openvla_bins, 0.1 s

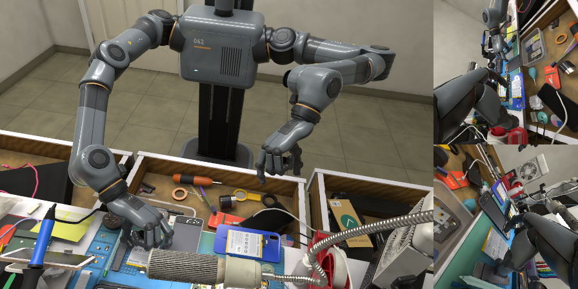R -158 233 665, -1 97 26, 96 8 -26, 42, tips 17 7 119, 27 86 120, 6 44 75, -13 41 66. L 150 72 687, 13 93 34, 91 -25 34, 47, tips 17 -3 123, 27 -90 124, 6 -44 75, -13 -40 67. Camera 767, 6 -73 -68

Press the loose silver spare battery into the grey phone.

127 128 128 128 128 128 113 128 128 128 128 128 128 128 128 128 128 128 128 128 128 128 128 128 128 126 128 128 128 128 128 128 128 128 128 128 128 128
